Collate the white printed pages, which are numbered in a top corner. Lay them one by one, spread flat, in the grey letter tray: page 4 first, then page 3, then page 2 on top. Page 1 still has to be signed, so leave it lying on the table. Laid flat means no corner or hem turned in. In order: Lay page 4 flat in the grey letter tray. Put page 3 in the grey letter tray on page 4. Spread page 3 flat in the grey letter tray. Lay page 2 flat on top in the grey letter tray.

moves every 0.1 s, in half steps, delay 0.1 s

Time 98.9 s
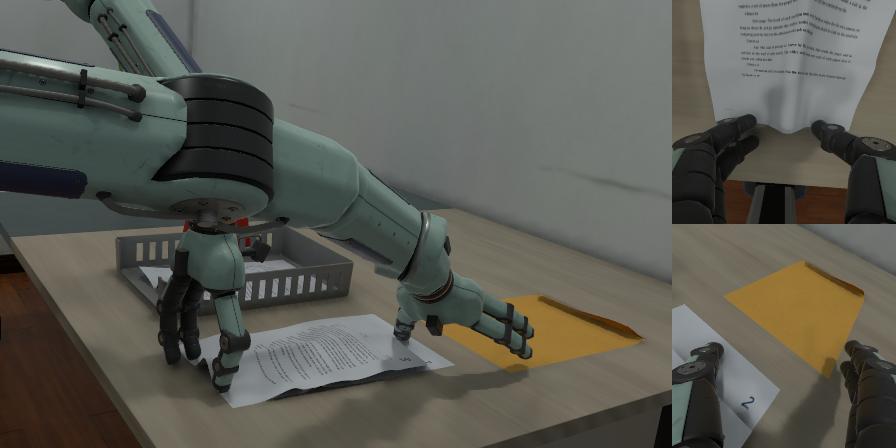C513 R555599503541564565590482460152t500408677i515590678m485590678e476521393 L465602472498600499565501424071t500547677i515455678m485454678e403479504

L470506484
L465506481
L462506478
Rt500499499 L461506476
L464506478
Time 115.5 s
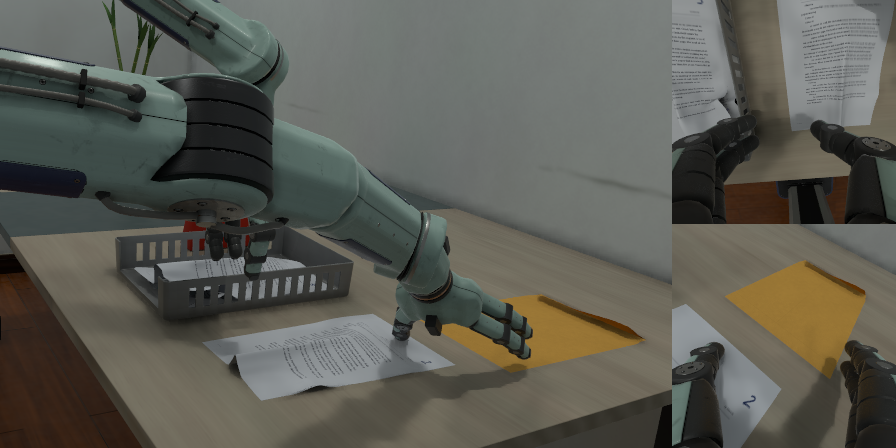C513 R554599503541564565590483460152t500410677i515590678m485590678e476520393 L475578504500600500550500414069t500547677i515455678m485455678e394472512

R490476495t500500501 L550528414e549542462
R477480490t500497499 L545528423
R475488486 L535534441
R479496489e500458500 L525542458
R488506492e500484496 L514552480
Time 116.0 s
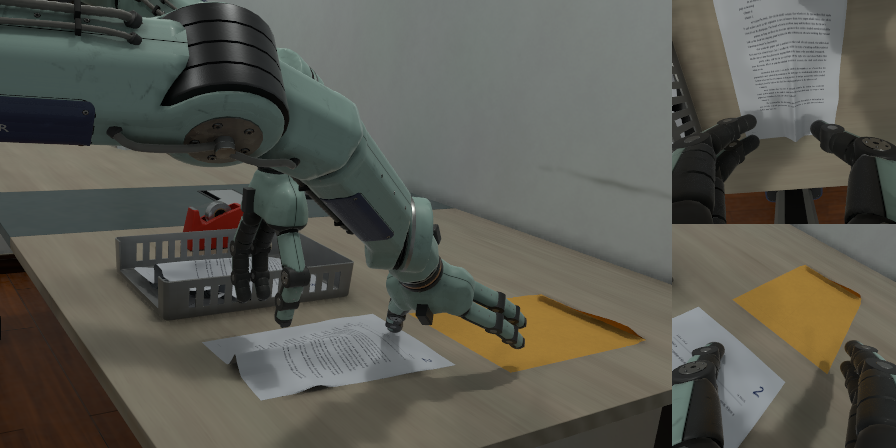C513 R550595501542564565590481460152t500408677i515590678m485590678e477507392 L486587485499600500550500414069t500547677i515455678m485455678e406482502

R494512496e502504499 L505554492
R499516498e499510503 L501552497
R500514500e500510504 L500546500
R498510501e501508502 L500534500
R498508501e501506502 L500524500
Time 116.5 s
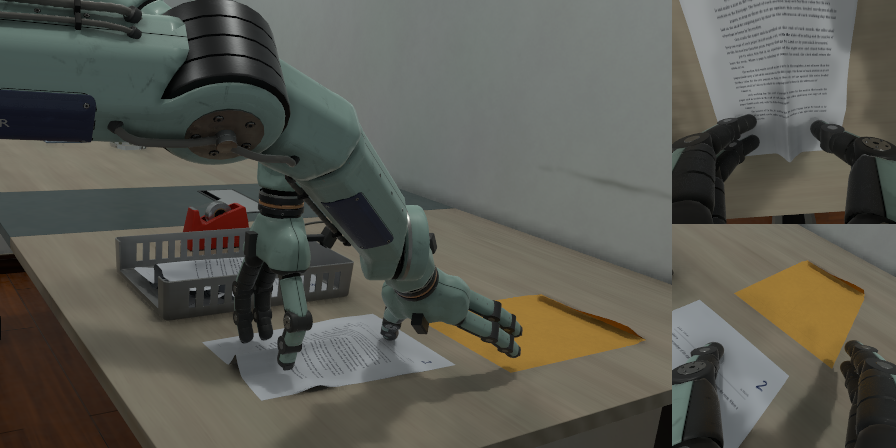C513 R549598500542564564590482460152t500408677i515590678m485590678e476508393 L486600484500600500550500414069t500547677i515455678m485455678e409491501

R500506500e499506503 L500516500
R501504502e499504503 L500512500
Re500502500 L498508501
Lm500499500
hold
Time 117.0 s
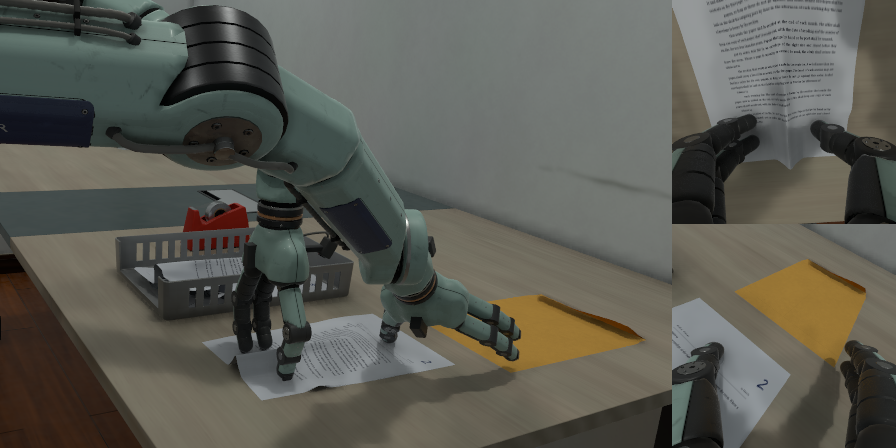C513 R549599500542564565590482460152t500408677i515590678m485590678e476509393 L486602484500600500550500414069t500547677i515455678m485455678e409492501

Li500499500
R500502500
R496502500
R492502495t500499499e491468521 Lt500501500m500498500
R486506492498498501500e500480504
R486506491e510506475 Le500504504
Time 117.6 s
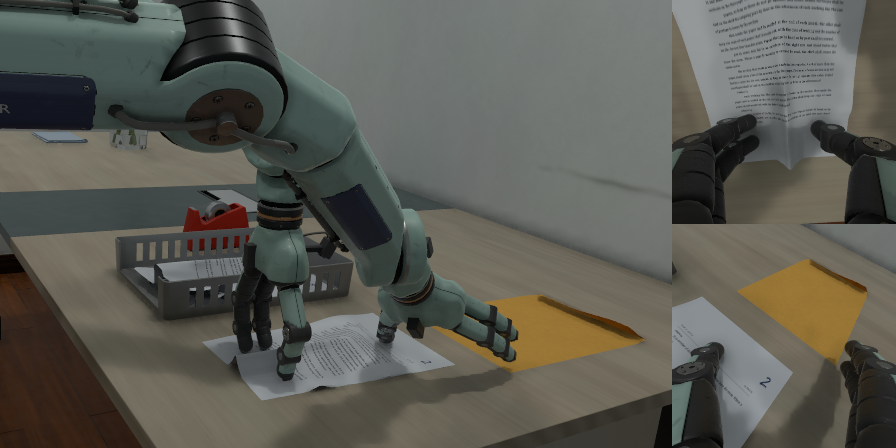C513 R548599500541564565590483460152t500409677i515590678m485590678e476506394 L486602484500600500550500414070t500547677i515455678m485455678e409492501

R492502490497500499500e515518460 L500506500i500498501
R493500492499500496500e510512466 Lm500498501
R493500494t500499500e508510477 Lm500498501
R497502497499500498500e504506488
Re501502497
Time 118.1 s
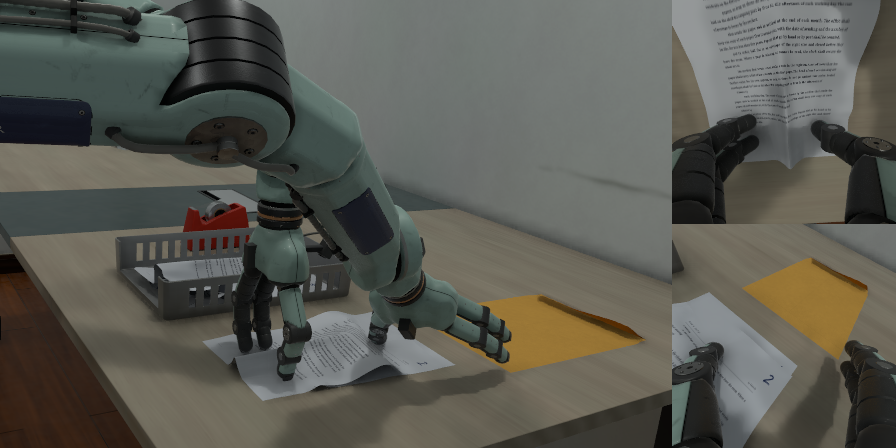C513 R545599498541564564590482460152t500408676i515590678m485590678e478508388 L487602484500600500550500414070t500547677i515455678m485454678e409492501

Rt500499500
hold
hold
hold
R495502498
R490502495
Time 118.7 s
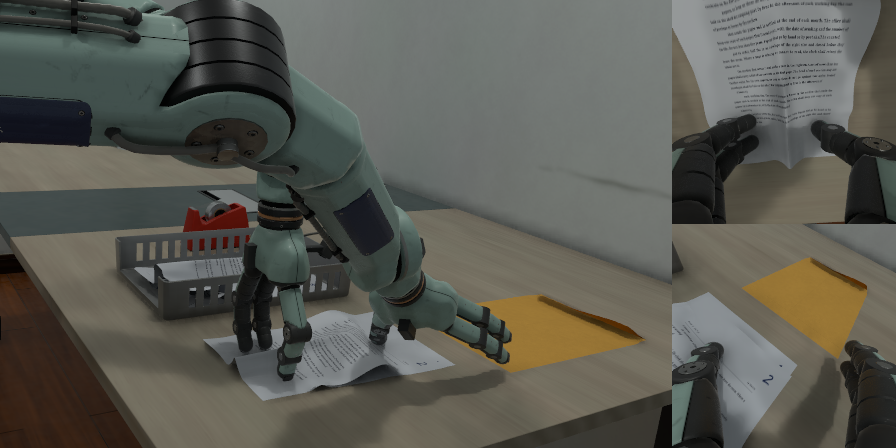C513 R545599497541564564590482460152t500408677i515590678m485590678e479508386 L487602484500600500550500414070t500547677i515455678m485454678e409492501

R488502492
R490502491
R494502496
hold
L498500501
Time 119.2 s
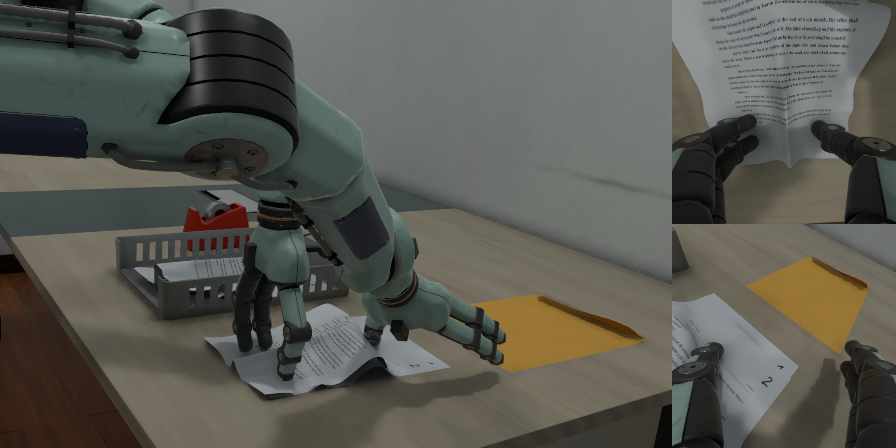C513 R543599496542564564590482460152t500408677i515590678m485590678e480510382 L487602484500600500550500414070t500547677i515455678m485454678e409492501

L498494501
L500486500i500498500
L500480500i500499500m500501500
L500480500i500501500
Rt500499499 L500484500
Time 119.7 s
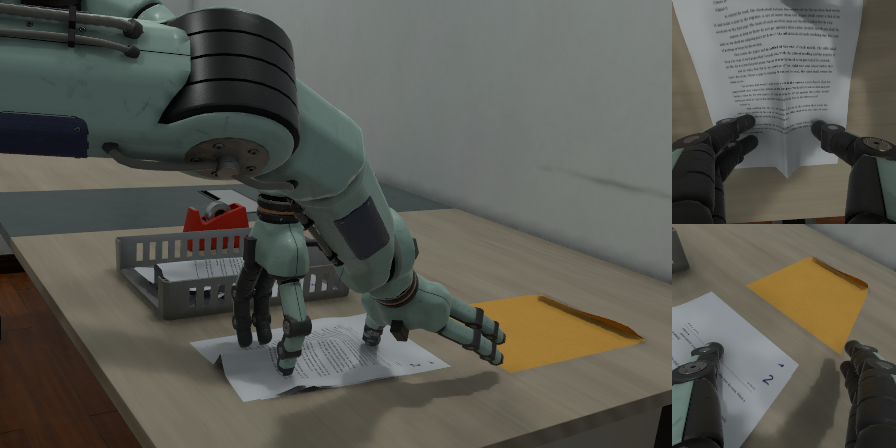C513 R543599496541564564590482460152t500408677i515590678m485590678e480509382 L486599484500600500550500414072t500547677i515453678m485453679e408489501

hold
L500498500
R500502500
hold
L500496500
L499480503
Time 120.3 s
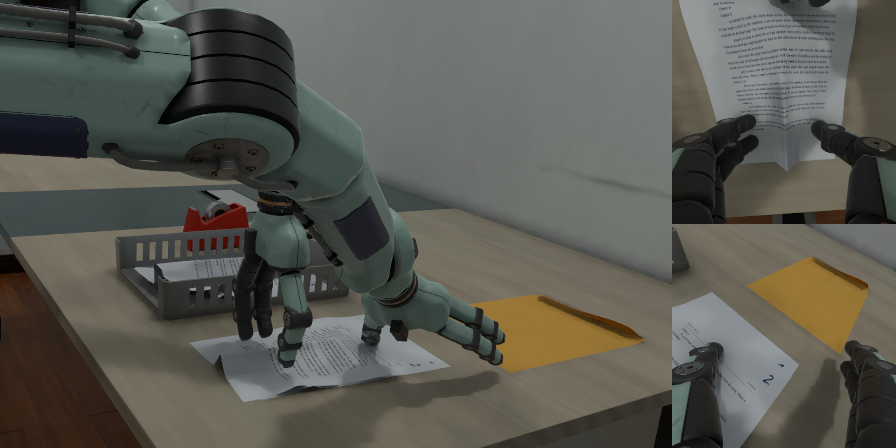C513 R542599496541564565590482460152t500408676i515590678m485590678e480509382 L486597484500600500550500414071t500547677i515454679m485454679e408489501

L497458508t500498500i500502500m500502500
L489438517t500495500i500506500m500506500
L480430527t500491500i500509500m500509500
L465440548t500490500i500511500m500511500
L450458571t500489500i500511500m500511500
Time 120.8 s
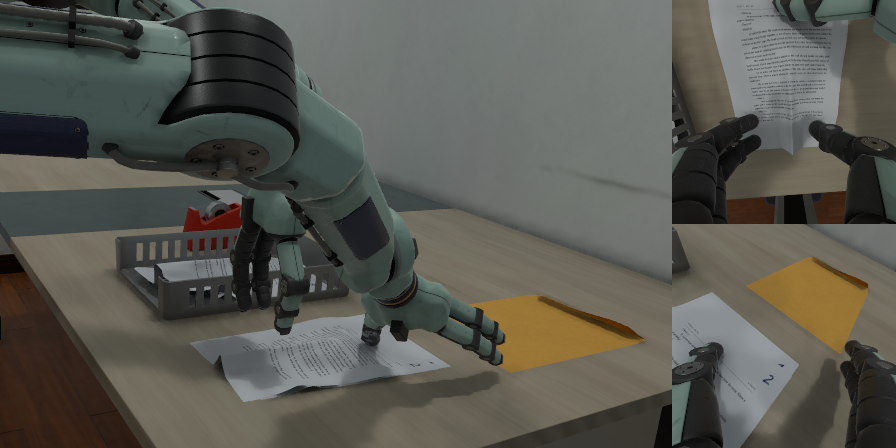C513 R542599496541564565590483460152t500408676i515590678m485590678e480509382 L483584489501600500550500413058t500541677i515461679m485460679e402477507

Rt500499500 L438472584t500489500i500511500m500511500
L437480587t500489500i500511500m500511500
L437484587t500489500i500511500m500511500
L438488588498500501500t500495500i500507499m500506499
L438494588496500500500t500495500i500506499m500506499
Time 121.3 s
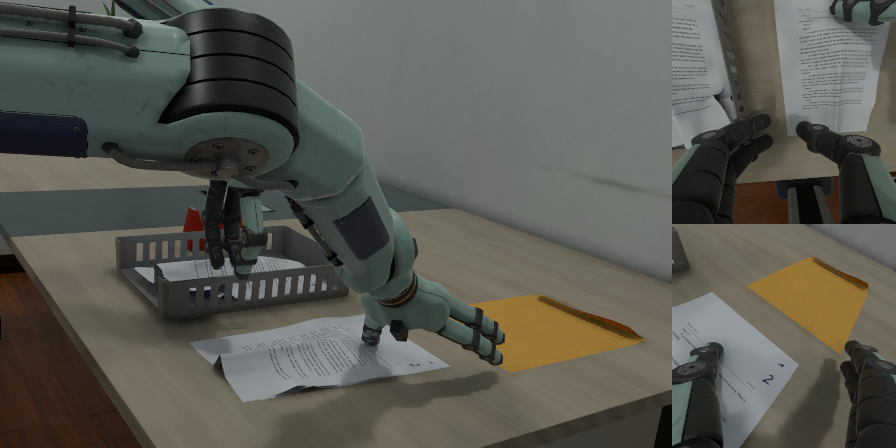C513 R542599496541564565590483460152t500408677i515590678m485590678e480509382 L467577511501600500550499414025t500524677i515477679m485477679e385469521

L438500588493498498500t500497499
L438502588493498498500t500488496i500509497m500509497
L438502590495498498500t500498500i500501500m500502500
L438504588494498496500t500495499i500504499m500504499
L439504588494498496500t500504502i500497502m500497502
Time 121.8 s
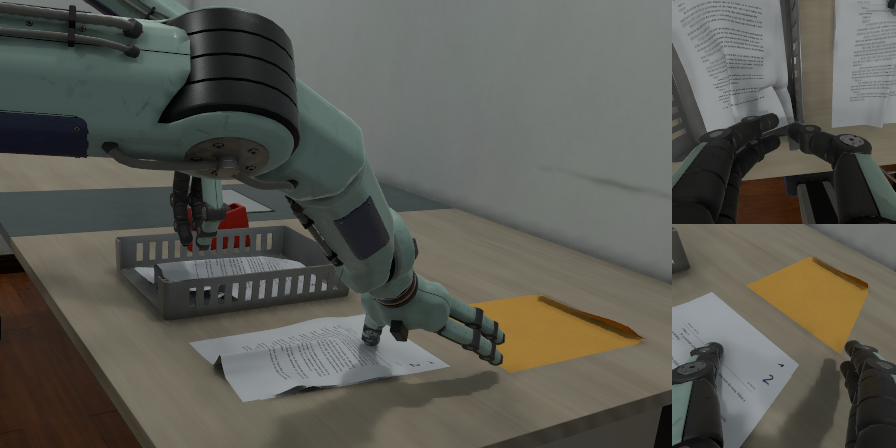C513 R542599496541564565590483460152t500408677i515590678m485590678e480509382 L451577535503600495551494414010t500516675i515484677m485484677e366469534

L444506582495498498500i500498501m500498501
L452508570495498498500
L463522553
L475538535
L489550517
